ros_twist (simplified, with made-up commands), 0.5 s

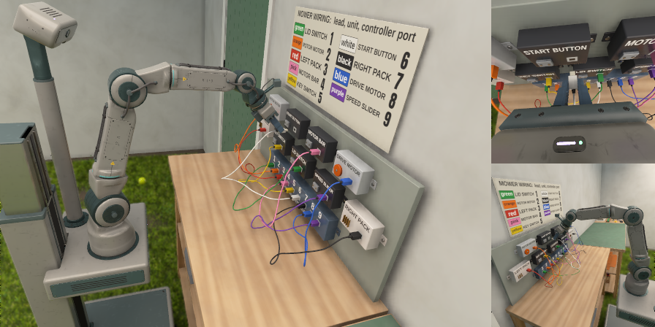R 655 69 1131, 67 0 -75, 0 -100 1, 17. Base. Camera 196 -908 1562, 29 83 -48, 95 -29 7

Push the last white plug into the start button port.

twist: {linear: {x: 0.014, y: 0.002, z: 0.001}, angular: {x: 0.00, y: 0.00, z: 0.00}}
gripper: {position: 0.000}
cmd_vel: {linear: {x: 0.000, y: 0.000}, angular: {z: 0.000}}
